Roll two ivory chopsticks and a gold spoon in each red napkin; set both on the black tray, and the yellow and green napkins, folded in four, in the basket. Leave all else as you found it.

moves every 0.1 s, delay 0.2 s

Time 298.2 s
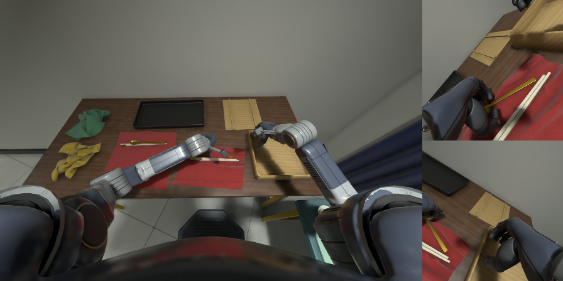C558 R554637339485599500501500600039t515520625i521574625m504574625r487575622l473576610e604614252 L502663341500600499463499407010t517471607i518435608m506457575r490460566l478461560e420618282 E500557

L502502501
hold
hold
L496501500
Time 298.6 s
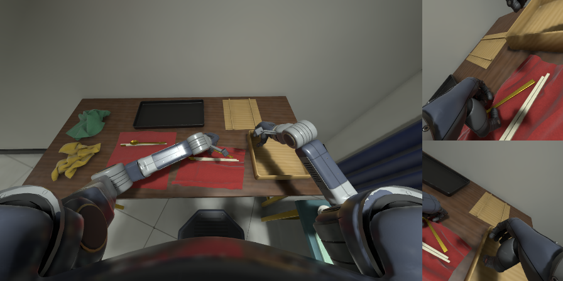C558 R554637339485599500501500600039t515520625i521574625m504574625r487575622l473576610e604614252 L504665343500600499458499409010t517471607i518435608m506457575r490460566l478461560e421616285 E500557

L494504501501500500500
L493506501
L493506501
L495505501
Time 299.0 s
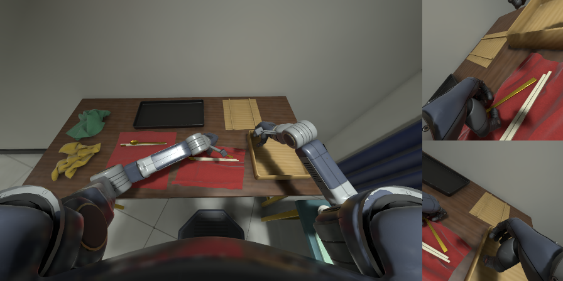C558 R554637339485599500501500600039t515520625i521574625m504574625r487575622l473576610e604614252 L502666343500600500458500409010t517471607i518435608m506457575r490460566l478461560e420616284 E500557

L498505500
L500506499
L500505499
L500504499
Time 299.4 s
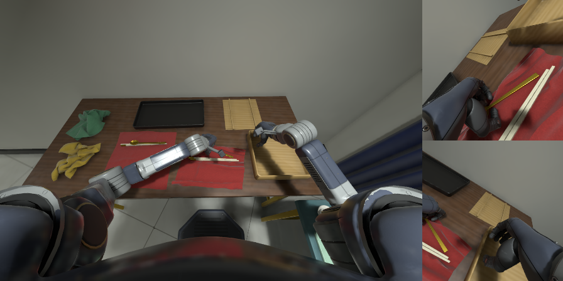C558 R554637339485599500501500600039t515520625i521574625m504574625r487575622l473576610e604614252 L501669344500600500459500409010t517471607i518435608m506457575r490460566l478461560e420617283 E500557

hold
L499501499
hold
hold
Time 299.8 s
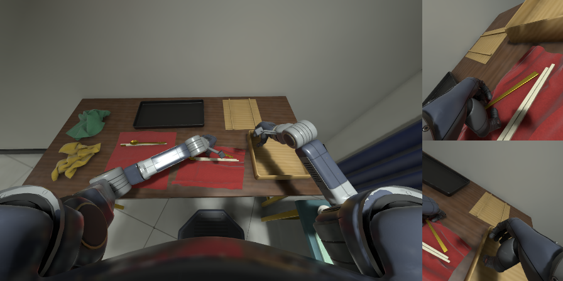C558 R554637339485599500501500600039t515520625i521574625m504574625r487575622l473576610e604614252 L501670344500600500458500409010t517471607i518435608m506457575r490460566l478461560e420618282 E500557

hold
L500499499t500495500i500505500
hold
Li501506500
Li501506500
Li501506500
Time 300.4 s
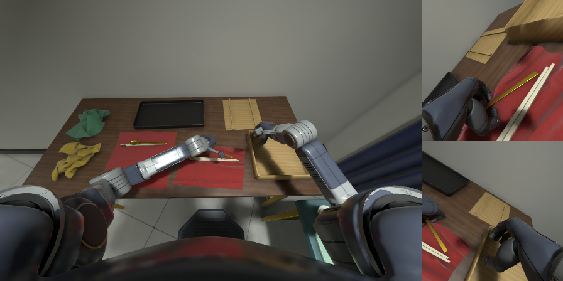C558 R554637339485599500501500600039t515520625i521574625m504574625r487575622l473576610e604614252 L501670344500600500459500409006t517468607i518437608m506457575r490460566l478461560e420618282 E500557

Lt500498500i500506500
Lt500497500i500506499
Lt500502499i501506498
Li501504498
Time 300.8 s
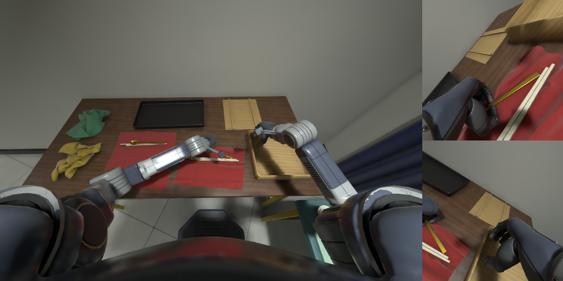C558 R554637339485599500501500600039t515520625i521574625m504574625r487575622l473576610e604614252 L501670344500600500459500409000t517466607i519444609m506457575r490460566l478461560e420618282 E500557

Lt501497498m500500499r500500499l501500499
Lt501493498i501505497m500500497r500500497l501500497
hold
Lt500494498m500500497r500500497l501500497
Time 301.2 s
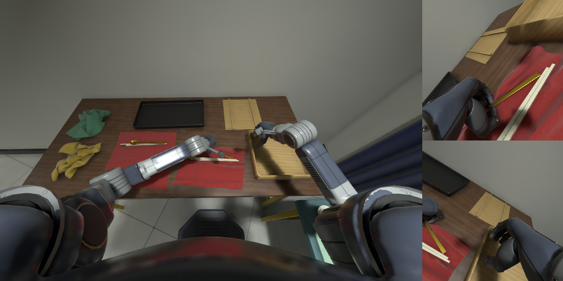C558 R554637339485599500501500600039t515520625i521574625m504574625r487575622l473576610e604614252 L501670344500600500459500409000t518467606i519447608m506457574r490460566l479461560e420618282 E500557

Lm500500497r500500497
Lm500500497r500500497l500500498
Lm500500497r500500497l500500498
Lm500500497r500500497l500500498
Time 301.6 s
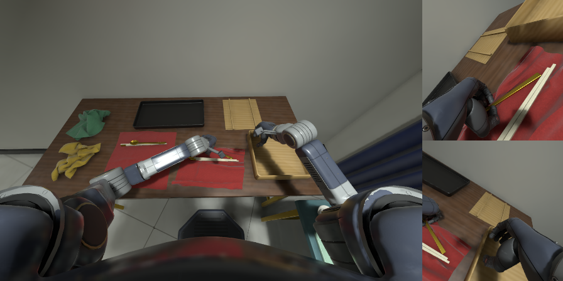C558 R554637339485599500501500600039t515520625i521574625m504574625r487575622l473576610e604614252 L501670344500600500459500409000t517466606i519447609m506456570r491460562l480461556e420618282 E500557

L499499499m500500497l500499498
L499497499m500500497r499499498l500499498
L500494499m500500497l500499498
L500491499m500499498r500499498
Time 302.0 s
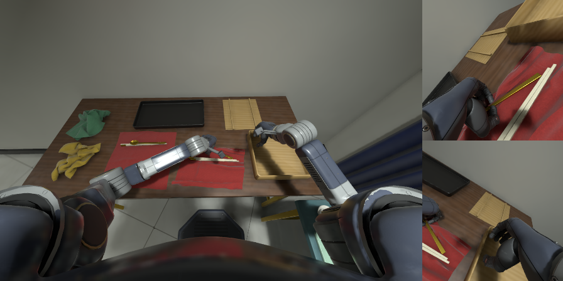C558 R554637339485599500501500600039t515520625i521574625m504574625r487575622l473576610e604614252 L501670344500600500459500409000t517466607i519447609m506456567r491460559l479460553e420618282 E500557

L500491499m500499498r500499499l500499499
L499493499
L499495499r500498499
hold
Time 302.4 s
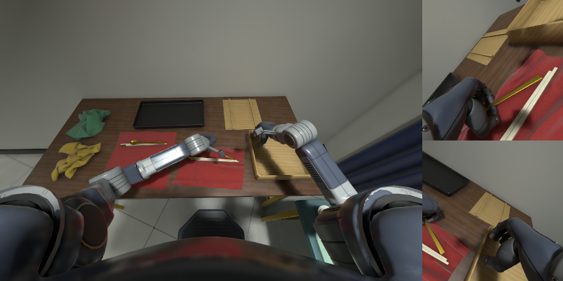C558 R554637339485599500501500600039t515520625i521574625m504574625r487575622l473576610e604614252 L501667344500600500459500409000t517466607i519447609m506455563r490459557l479459551e420617283 E500557

hold
hold
L500498498500499499500
L499497497
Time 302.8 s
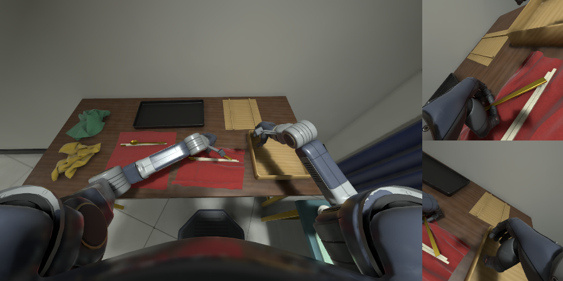C558 R554637339485599500501500600039t515520625i521574625m504574625r487575622l473576610e604614252 L501666344500600500458500409000t517466606i519447609m506455563r490457556l478458551e420617283 E500557

L499496495500498500500
L499495493500496500500
L500494491500495500500
L500494491500495500500
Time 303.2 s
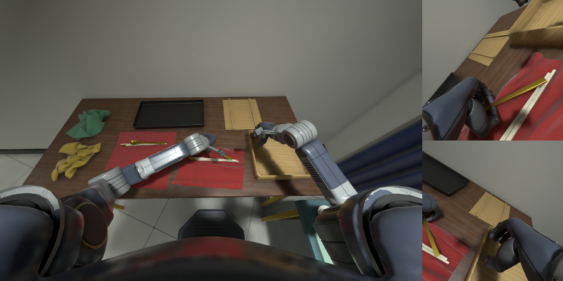C558 R554637339485599500501500600039t515520625i521574625m504574625r487575622l473576610e604614252 L501665343500600500460500408000t517466606i519447609m506455563r490457556l478458551e419617282 E500557

L500495491500495500500t501496499i501504498m500500502r499500501l500500501e502502499
L499497490500495501500t501497499m500500503r500501502l500501502e502502498
L499499489500494501500m500501504r500501503e504504495
L500500488500493500500l501501502
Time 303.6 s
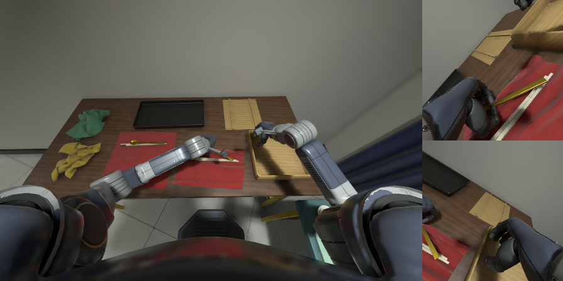C558 R554637339485599500501500600039t515520625i521574625m504574625r487575622l473576610e604614252 L501663339501600500467500405000t517466607i519447609m506455563r490457556l478458551e420619280 E500557

L501500488500493500500r500500502
L500500487500492500500m500500501
L500500486500491500500l500500501
L499500487500491500500
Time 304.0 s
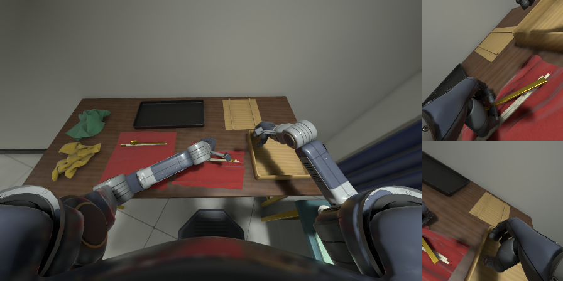C558 R554637339485599500501500600039t515520625i521574625m504574625r487575622l473576610e604614252 L501663335500600500477500403000t517466607i520447609m506456567r490458559l479460554e423622277 E500557

L500501488500492500500
L500501488500493500500
L500502489500494500500r500501500
L499504489500494500500
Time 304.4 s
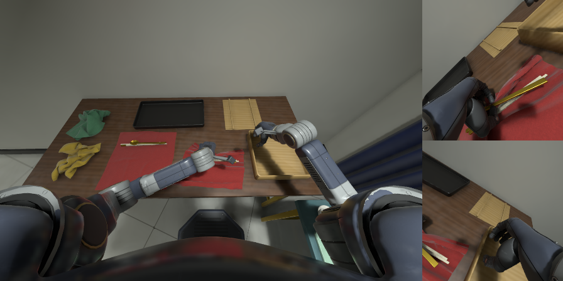C558 R554637339485599500501500600039t515520625i521574625m504574625r487575622l473576610e604614252 L501663330500600500490500401000t517466607i520447609m506456568r490458560l478460555e426625273 E500557

L499505490500494500500e504503496
L499505491500494500500
L499505493500496501500
L500504494500497501500
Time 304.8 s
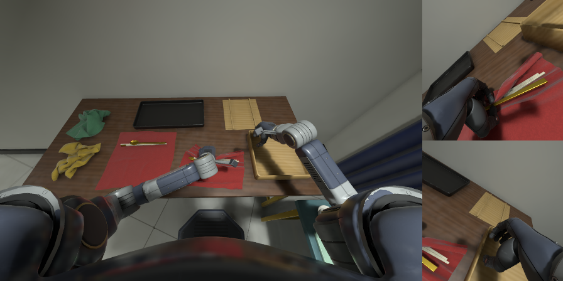C558 R554637339485599500501500600039t515520625i521574625m504574625r487575622l473576610e604614252 L501665326500600500498500400000t517466607i520447609m506456568r490459560l478460555e428627270 E500557

hold
hold
hold
hold
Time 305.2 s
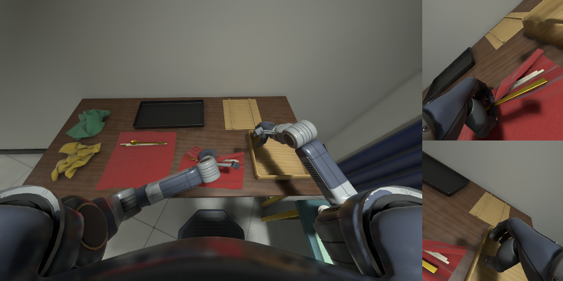C558 R554637339485599500501500600039t515520625i521574625m504574625r487575622l473576610e604614252 L501667323500600500504500400000t517466607i520447609m506456568r490459560l478460555e429627269 E500557

L498501499
L498503498
L499504498500499499500
L499503498
hold
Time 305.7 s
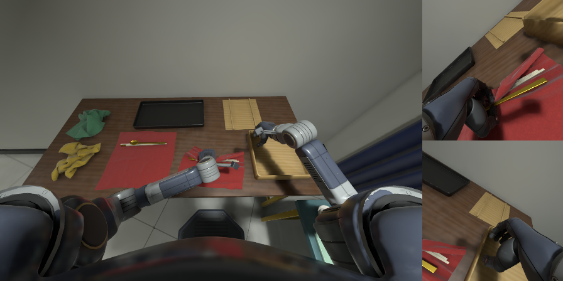C558 R554637339485599500501500600039t515520625i521574625m504574625r487575622l473576610e604614252 L501668323499600500504500400000t517466607i520447609m506456568r490459560l478460555e429628268 E500557

hold
hold
Li500502498m500500501r500500501
Lt500501500i499497499m500500503r500500502l500500502
Lt501504500i499491499m500500506r500502503l501501504
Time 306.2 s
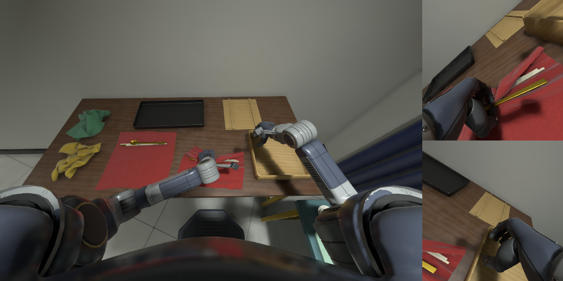C558 R554637339485599500501500600039t515520625i521574625m504574625r487575622l473576610e604614252 L501668323500600500505500400000t517466607i520447609m506456568r490459560l478460555e429628267 E500557

Lt500506501i498490499m500500502r500502503
Lt500504500i499492500m500500502r500501503l500501503
Lm500500502
Lr500499501l500500501
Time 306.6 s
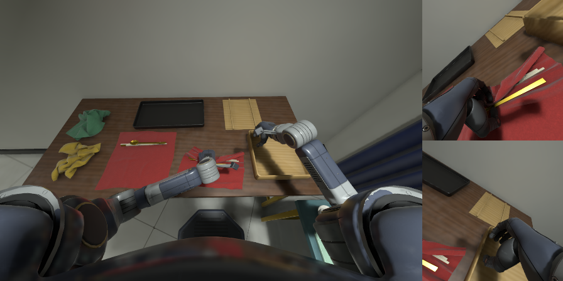C558 R554637339485599500501500600039t515520625i521574625m504574625r487575622l473576610e604614252 L501668323500600500505500400009t517471607i518437608m506456572r490461564l479461559e429628267 E500557

Lr500499501
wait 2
L499496499
L499492499t500501500i500499500
L499487499
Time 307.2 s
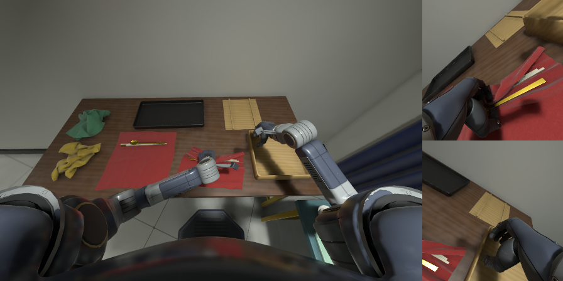C558 R554637339485599500501500600039t515520625i521574625m504574625r487575622l473576610e604614252 L501668323500600500505500400011t517471607i518435608m506456574r490460566l479461560e429628267 E500557

L499483500t500502500i500498500
L498482500
L498484500t499503500i499497500
L495486502
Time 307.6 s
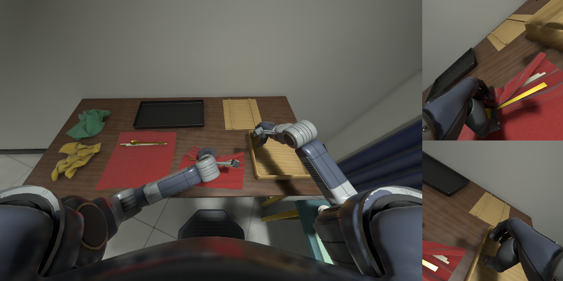C558 R554637339485599500501500600039t515520625i521574625m504574625r487575622l473576610e604614252 L500662323500600500505500400013t517473607i518433608m506456574r490460566l479461560e429628268 E500557

L491487505t499503500i499497500e494496505
L484488508500501499500t500503500i500497500e488495503
L479488512t500504500i500497500
L475489515500502499500t500504500i500496500
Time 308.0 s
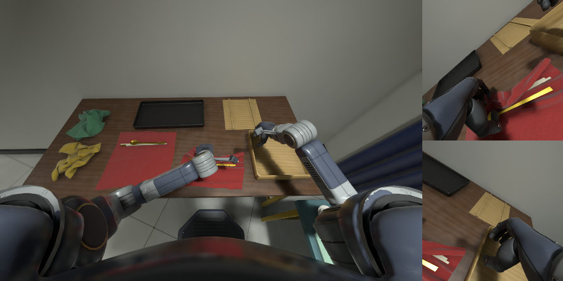C558 R554637339485599500501500600039t515520625i521574625m504574625r487575622l473576610e603614252 L498656325501600500505500400018t516476607i517430608m506456574r490460566l479461560e428627270 E500557

L473489516501502498500
L472489516501502498500t499504500i499495499
L472490516500502499500
L474492515500502499500t499505502i499496502e482491499
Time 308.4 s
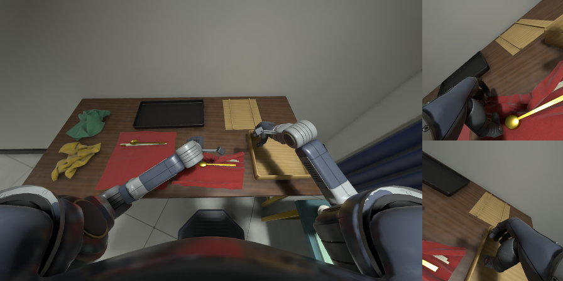C558 R554637339485599500501500600039t515520625i521574625m504574625r487575622l473576610e604614252 L487652331503600501502500400025t517481607i517426608m506456574r490460566l479461560e421625269 E500557

L478493514i499497503e484492499
L484495510501501499500t500503502e490494499
L490497506
L495498502500500499500
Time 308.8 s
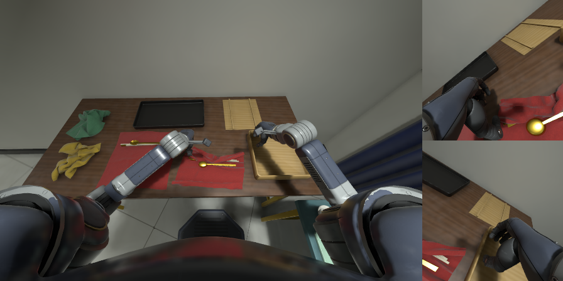C558 R554637339485599500501500600039t515520625i521574625m504574625r487575622l473576610e604614252 L477648338504600501500501400032t515486608i515420610m506456574r490460566l479461560e414621267 E500557

hold
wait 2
Lt500500501i500499502m500500501
Lt501504507i500493508m499499511r500501505l500500501
Lt501512513i502484514m498491532r499499525l501503513
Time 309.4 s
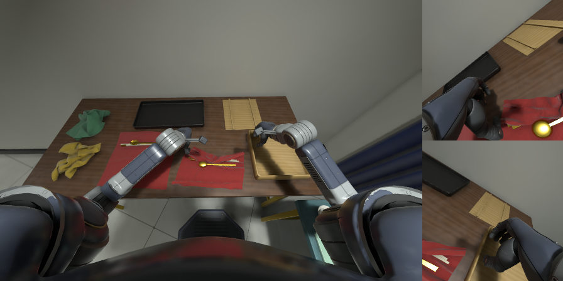C558 R554637339485599500501500600039t515520625i521574625m504574625r487575622l473576610e604614252 L475648339505600501500501400034t516487609i515420610m506456574r490460566l479461560e412621267 E500557

Lt500520512i504480510m498463546r497473550l499491537
Lt498520506i505485504m498441536r496446548l494458545
Lt501513501i504495501m500450516r498438525l492438527
Lt499505499i502498500m500476501r500466505l495451504
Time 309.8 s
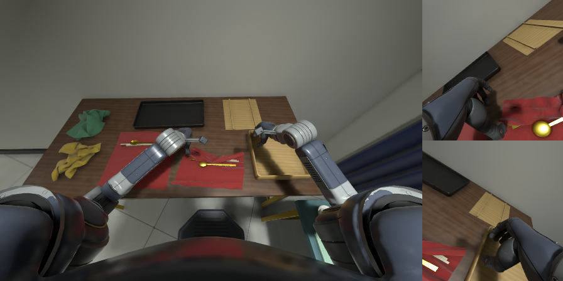C558 R554637339485599500501500600039t515520625i521574625m504574625r487575622l473576610e604614252 L475648339505600501500501400073t516504623i518399624m504433619r488447609l479459590e412621267 E500557

Li501499500m500491499r501484498l499475493
Lt499500500r500493499l500491495
R499499498 L499500499500501500500t500499500m500499500r500496499
R497500498500499500500 L500501499499502500500i500501500l499496498
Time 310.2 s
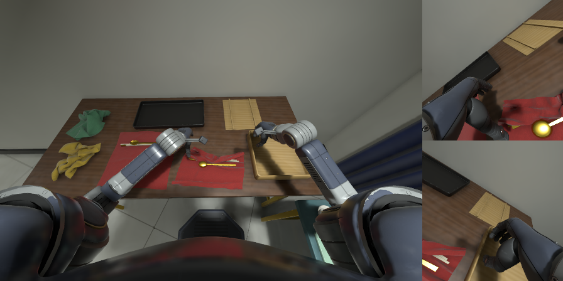C558 R554637339485599500501500600039t515520625i521574625m504574625r487575622l473576610e604614252 L475648339505600501500501400096t515512623i521394624m504395625r487397622l473401605e412621267 E500557

R494502498t500501500i500499500m500499500r500499500l499499500 L500501498498503501500t500495502r500503500l499499499
R491503498501499499500 L501502498497504501500t500498501i500502501m500503500
R488504497501498498500t500504500i500498500r500498500l500499500 L501504498496506501500t500494501i500502500m500505500r500505500l500501501
R486505497500497498500t501508499i500496500m500498500 L501505498496507501500m500505500r500504500l500501501
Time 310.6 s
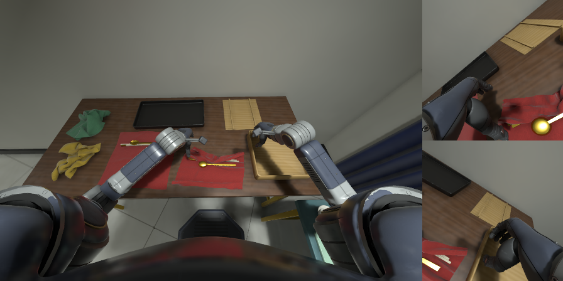C558 R552638339485599500500500600039t515520625i521573625m504573625r487574622l472576610e603614252 L475648339504600498496499400096t515509624i521399626m504395625r487396622l472399604e411620268 E500557

R485505497500497498500t500502500i500498500m500499500r500498500l500498500 L502505498495508501500t500495500i500504500m500505500r500504500l501506503
R484506496501497498500t500499500m500499500 L502506497494509501500t500496500i500504500m500505500r500505500l501507503
R484507496501497498500t499498500m500499500r500498500l500498500e497502506 L502507497494510501500t500491500i500511500m500511500r500511500l500508503
R485507497500498498500r500499500e497501507 L503507497494510501500t500496500i500501500m500501500r500505500l500502501
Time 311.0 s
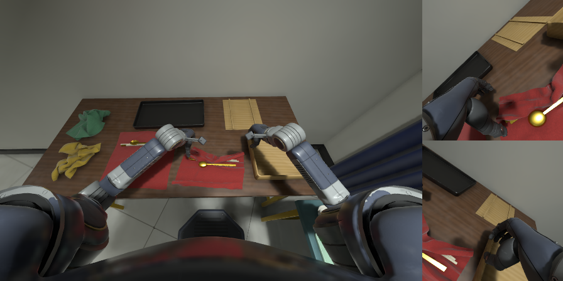C558 R547640338489599500496499600032t515525624i521570625m504572625r487572622l473574610e602616254 L476651338502600490485491402086t515503625i521403626m504402625r487402622l472403606e410618270 E500557

R487507497500498498500m500499500e496502506 L503507497495509501500i500500499m500502500l500507502
R488507497500497499500 L502508497495508501500t500496500i500505500m500505500r500505500l500507502
R490508497501497499500 L502508497495508501500t500489500i500511500m500512500r500511500l500508501
R492508498501498499500 L502507498496507501500t500497500i501500500m500503500r500504500l500502500
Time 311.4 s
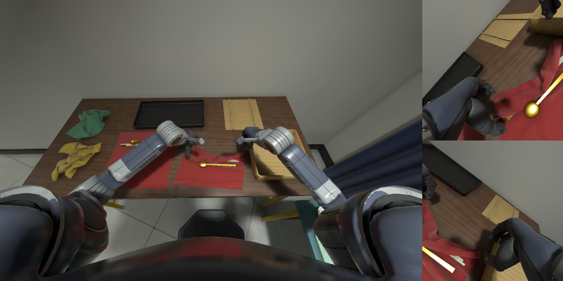C558 R540643337491600500492499600032t515523624i521570625m504571625r487571622l473573610e600617256 L477654337499598482471482406076t515498625i521407625m504407625r487408622l472411609e409616274 E500557

R494509499500498499500 L501507498497505501500t500496500i500501500m500501500r500503500l500501500
R494511498500497499500 L501507498498503500500i500503500m500504500r500503500l500503500
R495513498500497499500 L500507499499502500500t500497500i500508500m500505500r500505500
R495513498501498499500 L500507498t500496500i500504500m500505500
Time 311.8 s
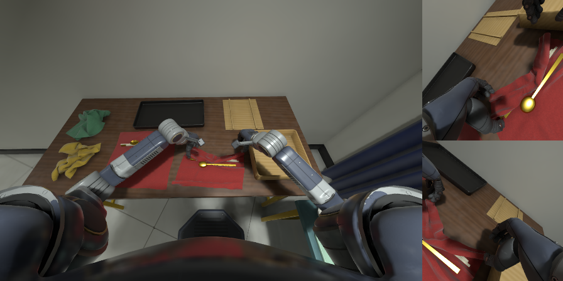C558 R537647336493600500488499599032t515523624i521570625m504570625r487571622l473573610e598618257 L478658336495597476463476410062t515491625i521413626m504414625r487416622l472415609e409614277 E500557

R495513499501498499500 L500508498i500504500m500503500
R495513499500498499500 L500509499t500496500i500501500e500500500
R495511498500498499500 L500508500t500499500i500502500
R496510498500498499500 L500507500t500496500i500502500m500502500
